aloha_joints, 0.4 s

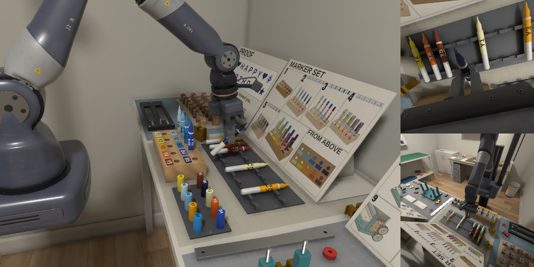R joints -6 41 88 0 42 4, 552 51 95, 16 1 -99, 4 -100 -1, 14. Torso joints 501. Base. Camera 247 -653 441, 27 87 -41, 96 -29 2
[-0.103, 0.713, 1.539, -0.003, 0.728, 0.070, 0.13, 0.501, 0.000, 0.000, 0.000]

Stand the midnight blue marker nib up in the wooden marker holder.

[-0.088, 0.530, 1.858, -0.026, 0.292, 0.057, 0.00, 0.501, 0.000, 0.000, 0.000]
